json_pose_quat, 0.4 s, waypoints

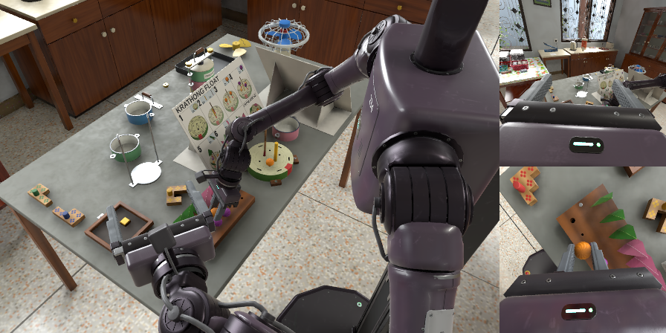R 475 -85 126, 28 21 -94, 61 -80 0, 28. L 457 259 590, 57 -82 -7, -82 -57 0, 110. Base. Camera 246 594 1041, 13 -69 -71, -98 -19 0
{"right": {"position": [0.475, -0.085, 0.126], "rotation": [0.054, -0.933, -0.315, -0.167], "gripper": 0.028}, "left": {"position": [0.457, 0.259, 0.590], "rotation": [0.316, 0.649, -0.336, 0.605], "gripper": 0.110}, "base": [0.000, 0.000, 0.000]}

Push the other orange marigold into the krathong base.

{"right": {"position": [0.405, -0.178, 0.214], "rotation": [0.055, -0.933, -0.315, -0.164], "gripper": 0.000}, "left": {"rotation": [0.315, 0.650, -0.336, 0.605]}}
